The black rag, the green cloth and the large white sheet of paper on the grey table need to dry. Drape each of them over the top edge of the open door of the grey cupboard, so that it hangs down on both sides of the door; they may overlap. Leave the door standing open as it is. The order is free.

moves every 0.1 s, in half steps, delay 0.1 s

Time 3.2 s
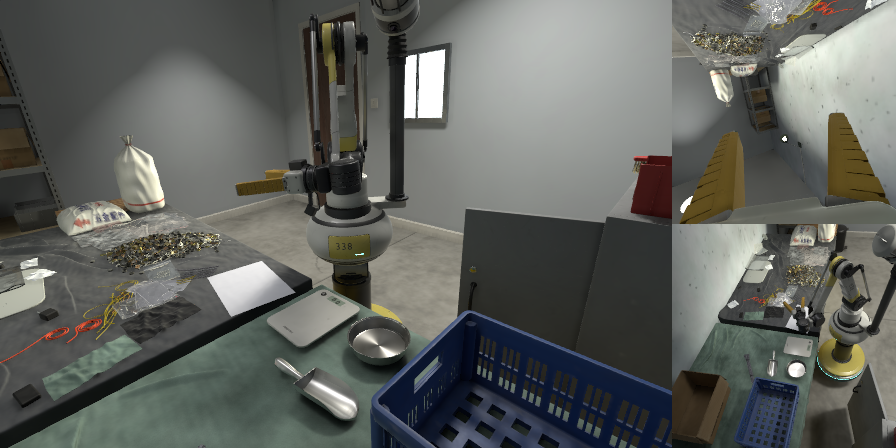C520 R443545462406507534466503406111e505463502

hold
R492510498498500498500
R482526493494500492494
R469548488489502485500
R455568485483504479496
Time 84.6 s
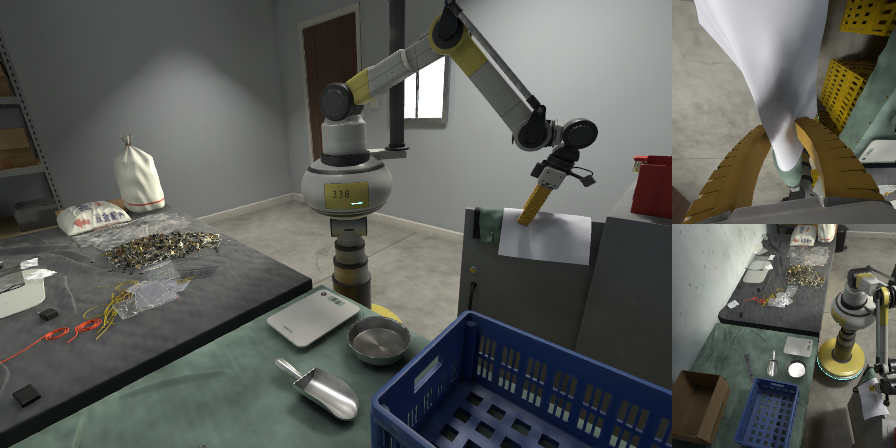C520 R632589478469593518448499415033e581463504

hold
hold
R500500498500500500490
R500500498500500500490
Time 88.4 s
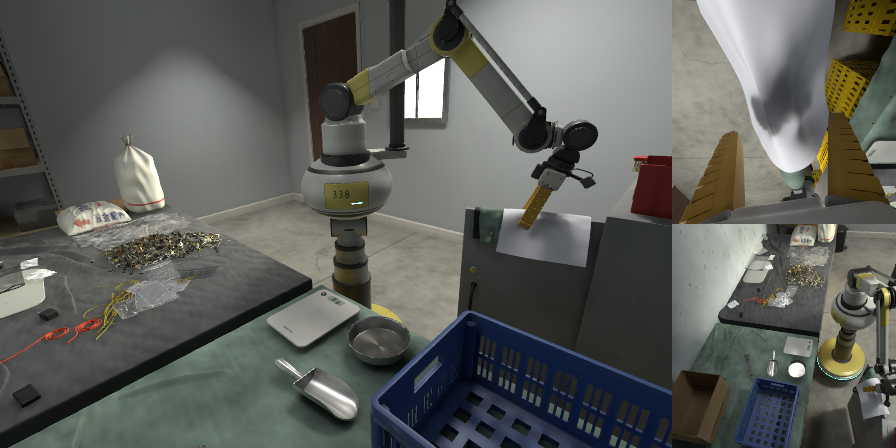C520 R632587478470593519448500415111e580459505

R496430494
R496430494498498498500
R493428488496496494500
R488430473493494488500
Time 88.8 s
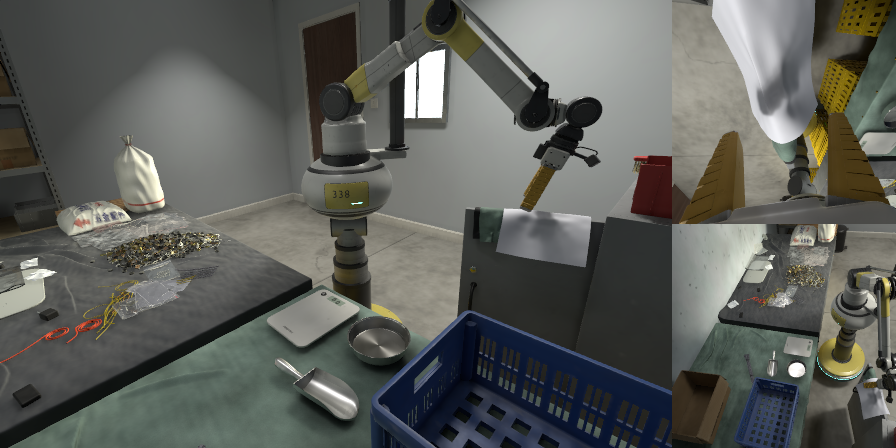C520 R632571476471594517449500414111e574448508

R482434461489490479500
R479442455488488473500
R477448453488486471500
R479450453486486471500
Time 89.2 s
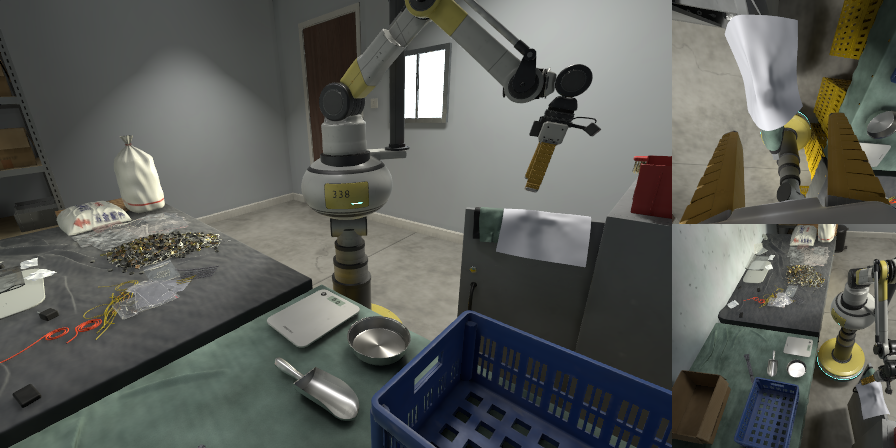C520 R627557468486599508456501410111e560432510

R479450453486488473500
R480456459487490475500
R486464465489490479500
R489476475493494486500
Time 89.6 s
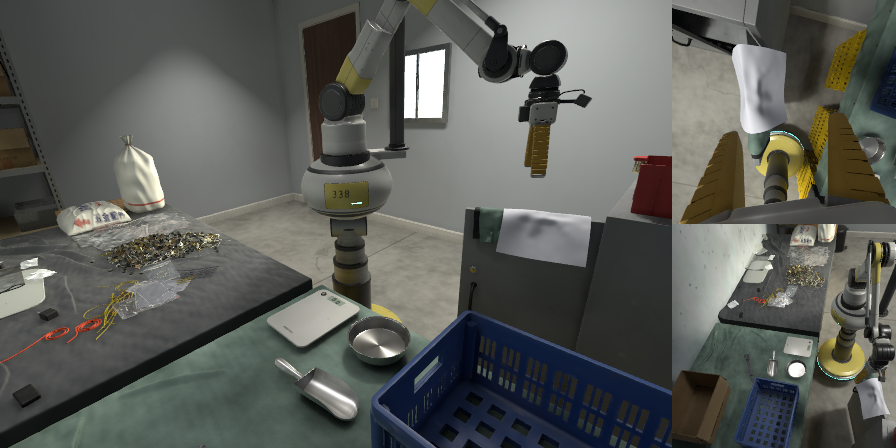C520 R623547458506600498464500407111e548423513

R495486486494496492500
R498494494
hold
hold
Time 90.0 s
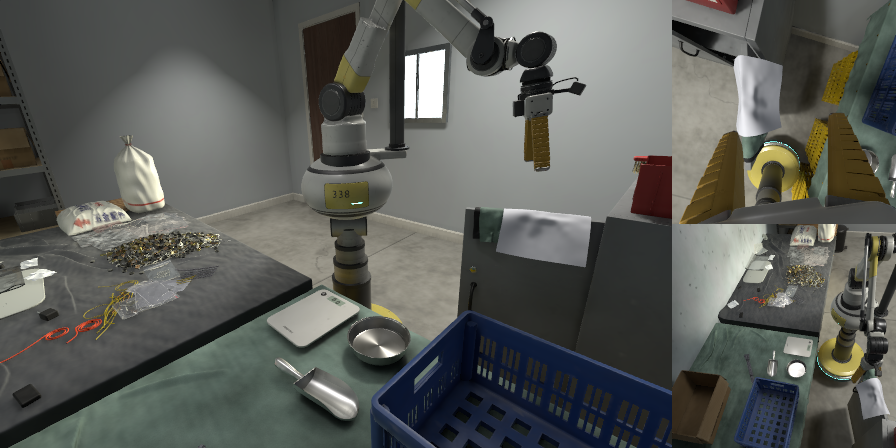C520 R622544455511599495467499406111e545421514

hold
hold
hold
hold
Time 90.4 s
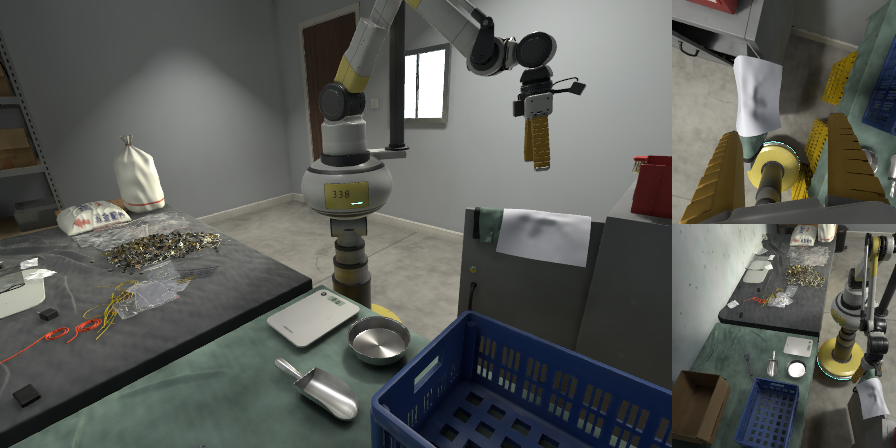C520 R622544455511599495467499406111e545421514

hold
hold
hold
hold
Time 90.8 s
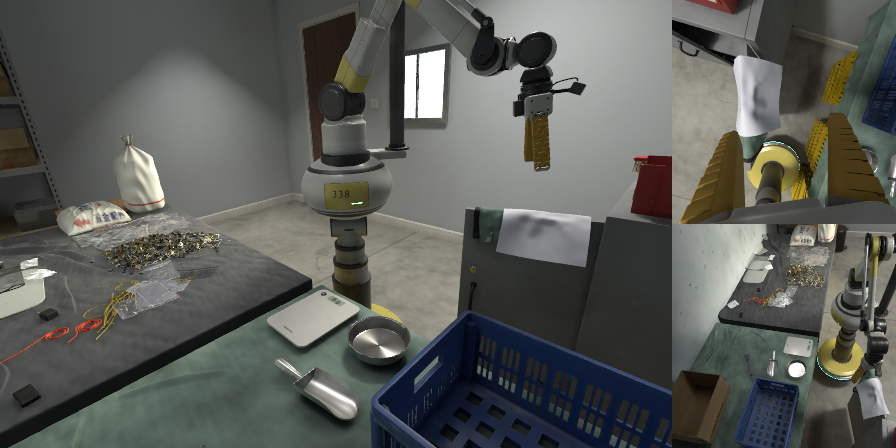C520 R622544455511599495467499406111e545421514

done
